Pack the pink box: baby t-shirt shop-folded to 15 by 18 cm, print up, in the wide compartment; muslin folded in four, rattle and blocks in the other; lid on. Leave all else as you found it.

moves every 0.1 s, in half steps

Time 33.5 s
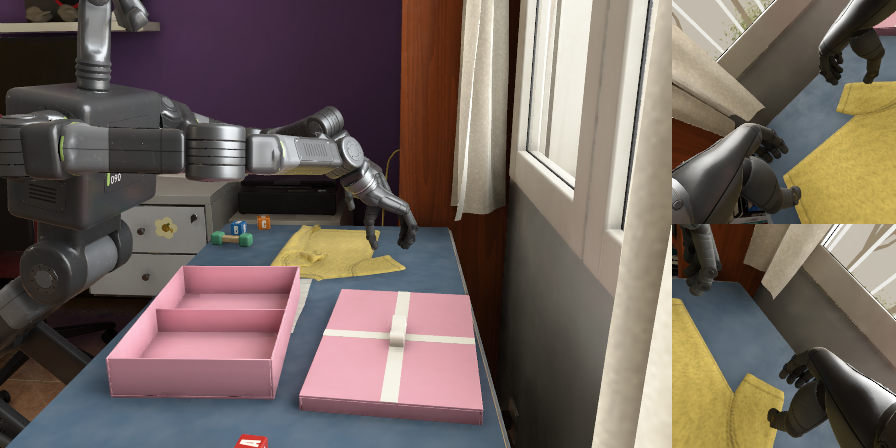C516 R527601563502600501596498527043t515518624i521576626m504576625r488576622l473578609e450541496 L517594615499600500404499528050t515485624i521421625m504420625r487420622l472418609e441566676

R497512501i500495500m500495500r500495500e501526503
R497514501500498500500t500505500m500499500e499526502
R496514502t501516497i500491498m500496499e498524506
R496518502t500502500i500497500m500499500e497526508
R496518502501498498500t500496501i500501500e497526505
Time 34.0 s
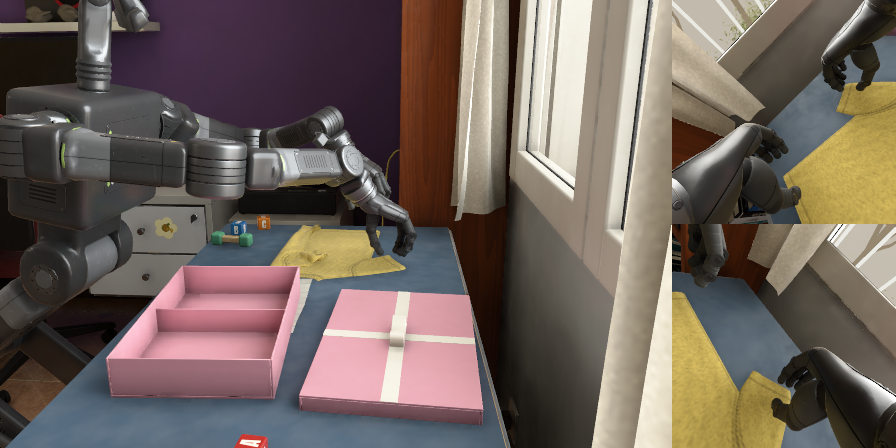C516 R527606563502600501596498528026t516528623i521568625m504571625r488572622l473574609e450547497 L517593615499600500404499528050t515485624i521421625m504420625r487420622l472418609e441566676

R497518501e498524503
R497518501500498500500e498520506
R497516501500498500500
R496512502
R496510500
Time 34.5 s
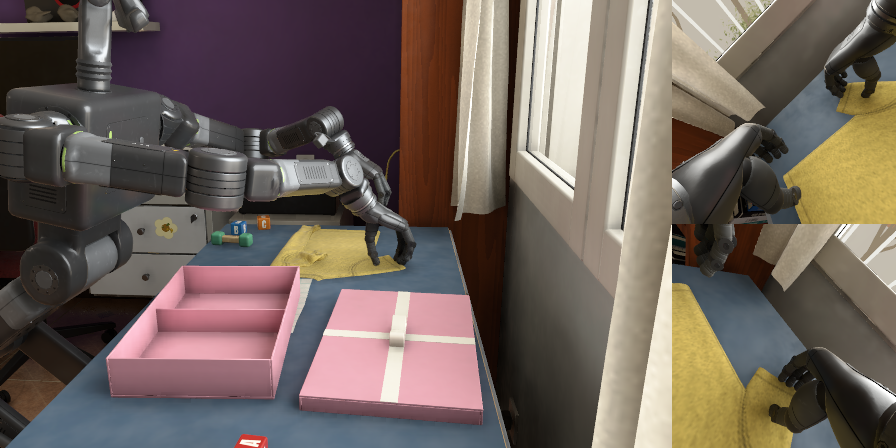C516 R527611564502600501596497530034t515522625i521571625m504571625r488572622l473574609e449551497 L517594615499600500404499528050t515485624i521421625m504420625r487420622l472418609e441566676

hold
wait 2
Rt500499500
Rt500503500i500498500m500497500r500497500l500497500
R494502498t500505500i500496500m500495500r500495500l500495500
R490502496i500496500m500495500r500495500l500495500
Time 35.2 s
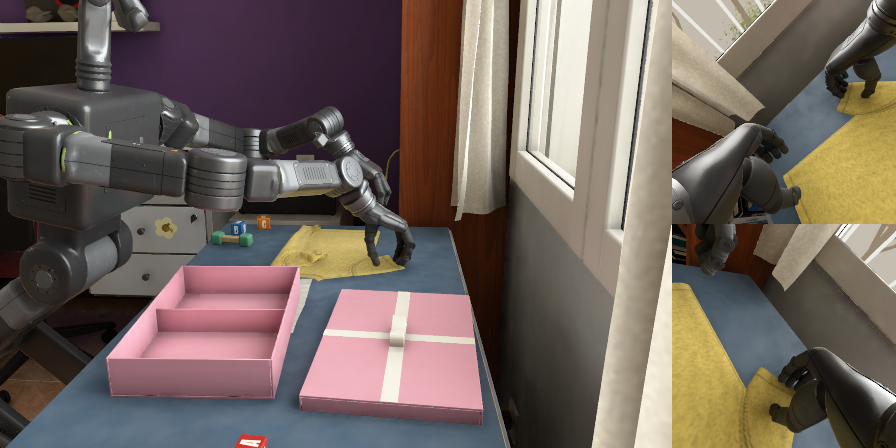C516 R526611564502600501595498530030t515524624i521569625m504569625r488569622l472571609e449552497 L517594615499600500404499528050t515485624i521421625m504420625r487420622l472418609e441566676

R489502495t500505500i500496500m500495500r500495500l500495500
R490502496t500505500i500496500m500495500r500495500l500495500
R490502496t500504500i500496500m500495500r500495500l500495500
R489500495t500504500i500496500m500495500r500494500l500495500
R489500495t501504500i500496500m500495500r500494500l500495500
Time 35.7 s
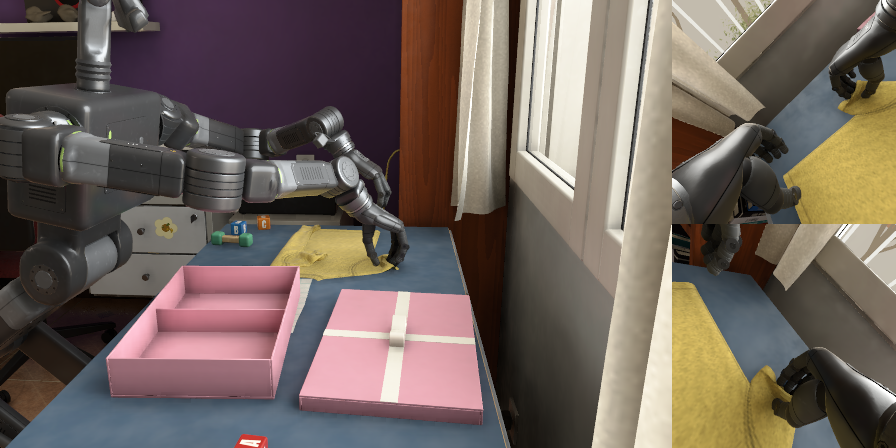C516 R524611563502600501595497530015t515532624i521563625m504561625r488561622l472563609e449551495 L517594615499600500404499528050t515485624i521421625m504420625r487420622l472418609e441566676

R489502495t500504500i500496500m500495500r500494500l500495500
R489500495t500503500i500495500m500495500r500494500l500495500
R489500495t500503500i500495500m500495500r500494500l500495500
Rt500503500i500495500m500495500r500494500l500495500
Rt500504500i500494500m500494500r500494500l500495500
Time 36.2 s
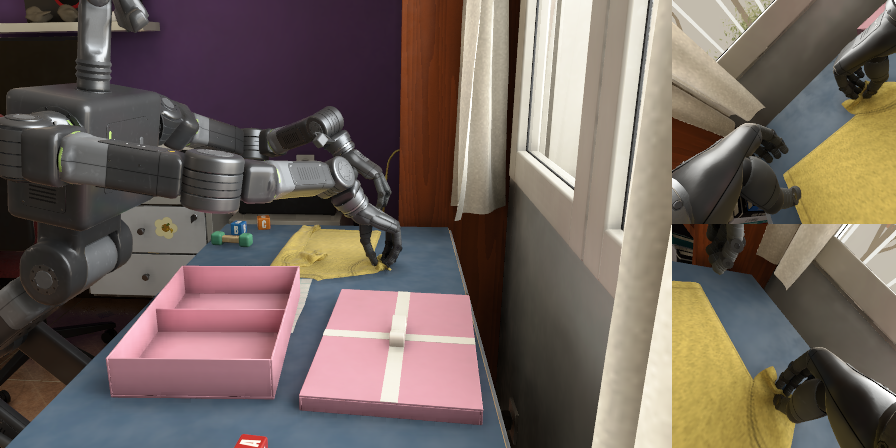C516 R522611563503600501595497530003t515537624i521557626m504554625r488552622l472555609e449551493 L517594615499600500404499528050t515485624i521421625m504420625r487420622l472418609e441566676

Rt500504500i500494500m500495500r500495499l501495500
Rt500505500i500493499m500494500l501495500
Rt500506500i500493498
Rt500505499i500496499m500498499
Rt502520492i499489496m501493496
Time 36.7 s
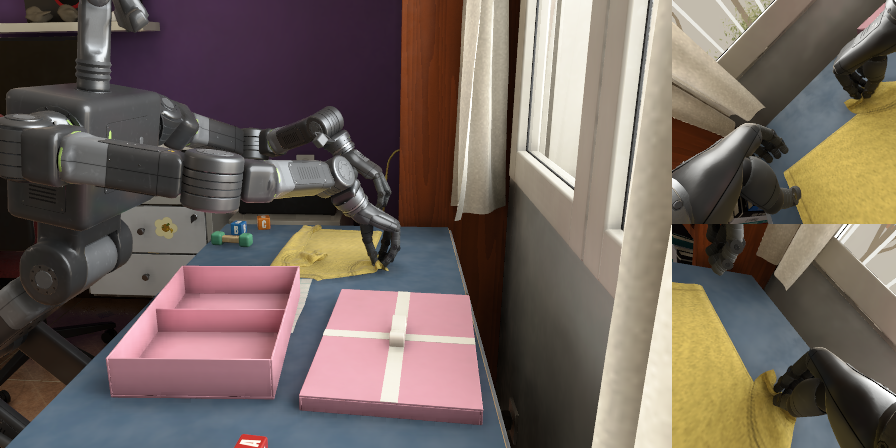C516 R522610563503600501595497530000t515538626i521552626m504550627r488547621l473549609e449551493 L517594615499600500404499528050t515485624i521421625m504420625r487420622l472418609e441566676

Rt504535483i498480492m501489494
Rt506544474i497475487m502486492
hold
hold
hold
hold
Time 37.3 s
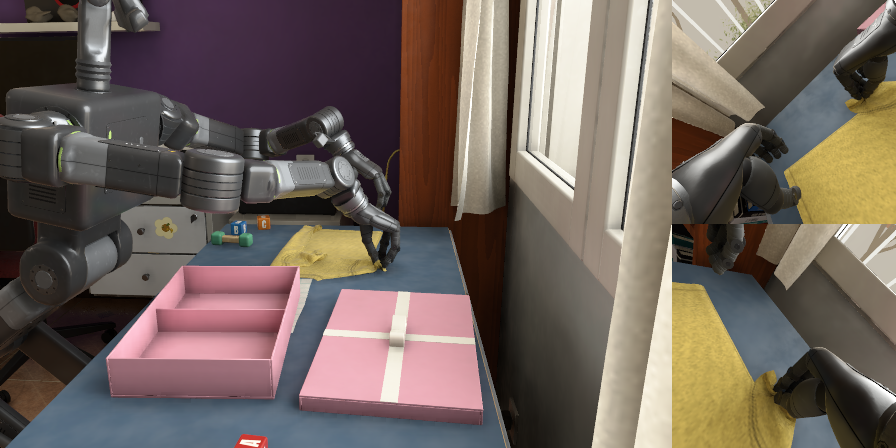C516 R522611563502600501595497530000t515540625i521551626m502548626r488547621l473549609e449551493 L517594615499600500404499528050t515485624i521421625m504420625r487420622l472418609e441566676

R495488497499502497500m503487493 L500498496
R492474497500504496500 L503498495
R491466499500506496500 L504500493
R488466500500506496500 L505500492501502503500
R486468500499506494500 L505502492
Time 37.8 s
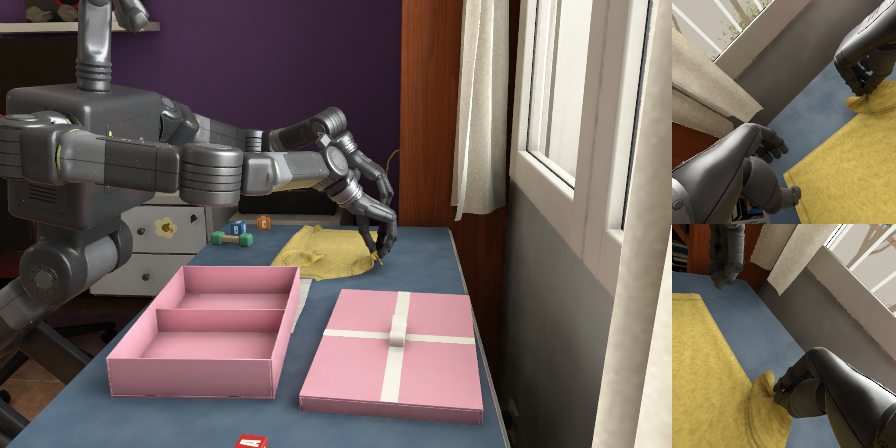C516 R521604563506600501596494526000t515540625i521551626m504549626r488547621l473549609e449548491 L519594613498600500404498529050t515485624i521421625m504420625r487420622l472418609e442567674

R483472501499506494500 L506502490501502503500
R480474502500506496500 L506502490
R477474502500506496500 L508502491501502503500
R475474503500506496500 L508502491
R472478504500506496500 L508502491501500503500
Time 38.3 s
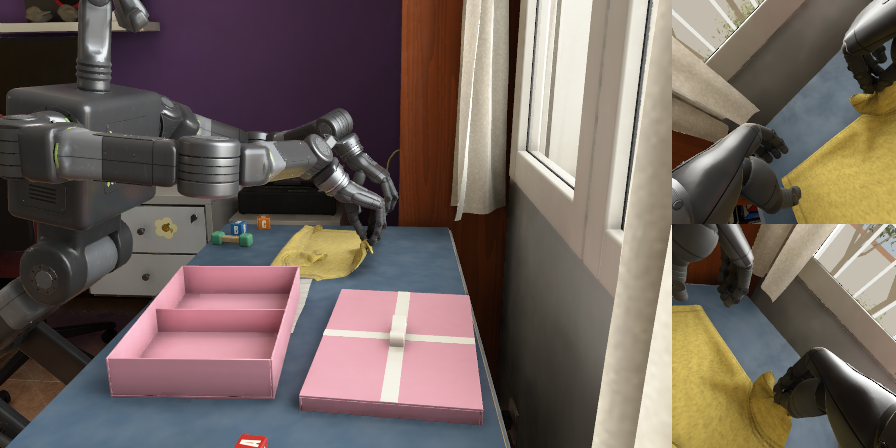C516 R515598564511599501597489520000t515540625i521550626m504549626r488547621l473549609e448545488 L521595611496600501405496530050t515485624i521421625m504420625r487420622l472418609e445568671

R472482504499506494500 L506502490501502503500
R469484504499506494500 L506502490502502501500
R469486504500506496500 L505502492502502501500
R467488503500506496500 L505500492
R466490505500506496500 L505500492501500503500
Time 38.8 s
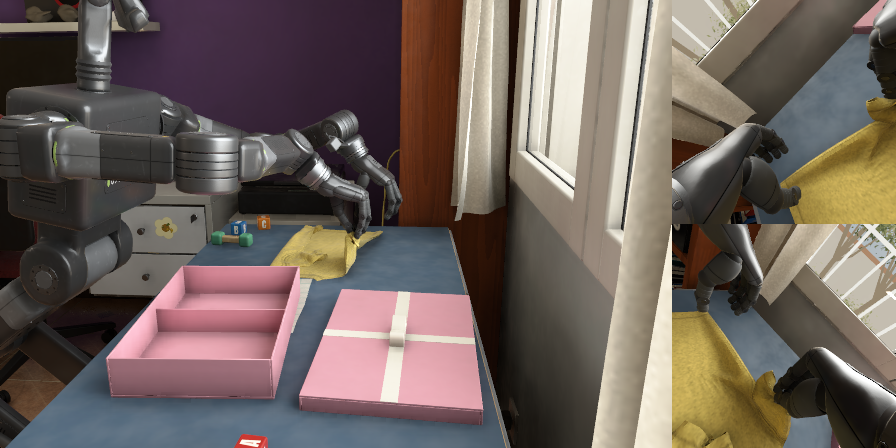C516 R508595565515599500598485515000t515541625i521550626m504549626r488547621l473549609e448543487 L523596609494600502405494532050t515485624i521421625m504420625r487420622l472418609e448569668

R469492504499506494500 L504500493
R480496502499504497500
R490498501
hold
hold
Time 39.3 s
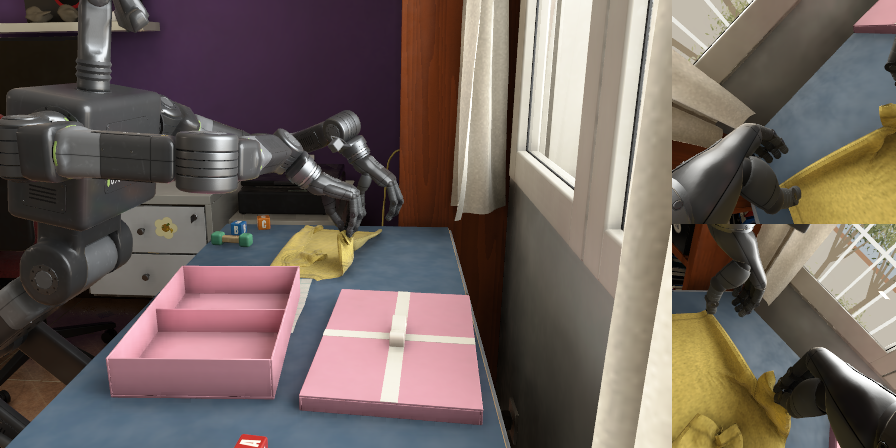C516 R505594566517599499598483512000t515541625i521550626m504549626r488547621l473549609e448542487 L524597609493600502405493531050t515485624i521421625m504420625r487420622l472418609e449569667

hold
hold
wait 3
L496506488502510504500
L495516478505520508500
L494520472505524508500
